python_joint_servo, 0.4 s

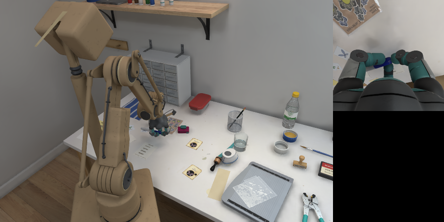R joints -62 33 148 -1 90 162, 260 422 62, 2 -1 -100, -18 -98 1, 15, tips 0 -19 109, 15 8 110, -15 9 111. Torso joints 14. Camera 148 -618 917, 12 82 -56, 98 -20 -8
arm.servo_j([-1.081, 0.584, 2.576, -0.019, 1.574, 2.832])
arm.gripper.move(0.015)
arm.move_thumb(0.000, -0.019, 0.109)
arm.move_index(0.015, 0.008, 0.110)
arm.move_middle(-0.015, 0.009, 0.111)
torso.move(0.014)

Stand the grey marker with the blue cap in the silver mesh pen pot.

arm.servo_j([-1.044, 0.580, 2.422, -0.212, 1.597, 2.748])
arm.gripper.move(0.000)
arm.move_thumb(0.000, -0.016, 0.107)
arm.move_index(0.012, 0.007, 0.109)
arm.move_middle(-0.012, 0.006, 0.108)
